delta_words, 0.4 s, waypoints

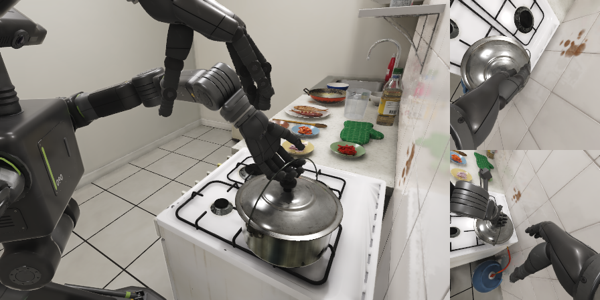R -20 84 303, 0 100 0, 97 0 24, 96, tips 15 -12 123, 21 106 124, 4 106 125, -13 107 122, -28 104 102. L 149 227 403, 75 19 -63, -12 -90 -42, 0, tips 64 -95 80, 23 -81 105, 4 -84 111, -13 -79 106, -31 -68 91. Camera 491, -2 45 89, 100 4 0

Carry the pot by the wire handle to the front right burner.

R right 0 tipaway 0 L up 11 tipaway 0t501499500i501502500m500500500r500500500l500500500
